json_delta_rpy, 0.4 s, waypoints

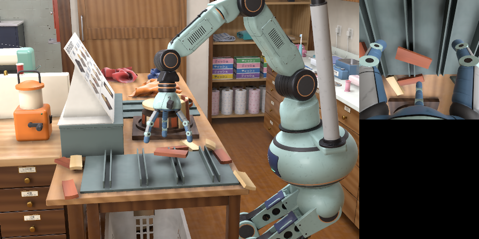R 448 242 103, 1 19 -98, 91 -41 -7, 142, tips 0 -80 147, 69 40 147, -69 40 147. Base. Camera 464 1737 633, -4 -95 -30, -100 4 0

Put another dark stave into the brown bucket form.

{"arm": {"position": {"x": -2.6, "y": 9.0, "z": -2.7}, "rotation": {"roll": -3.3, "pitch": 2.3, "yaw": -33.9}, "thumb": {"thumb_x": 0.0, "thumb_y": -0.1, "thumb_z": 0.2}, "index": {"index_x": -0.1, "index_y": 0.0, "index_z": 0.1}, "middle": {"middle_x": 0.1, "middle_y": -0.1, "middle_z": 0.1}}, "base": {"forward": -0.1, "left": 0.2, "turn_left": 0.0}}
